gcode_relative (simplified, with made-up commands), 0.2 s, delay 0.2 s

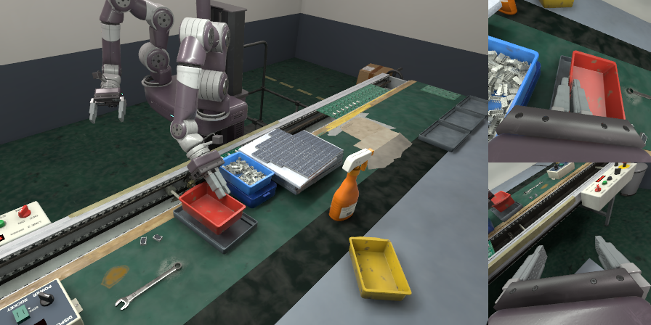R 350 -72 883, 52 69 -50, 77 -63 -7, 94. L 277 503 849, 0 80 -60, 99 8 11, 9. Camera 759 1053 1474, -58 -57 -58, -72 69 4

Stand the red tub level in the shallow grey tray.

T2 G91 G1 X-0.7 Y0.0 Z-12.8 A0.0 B0.0 C0.0 S0.0
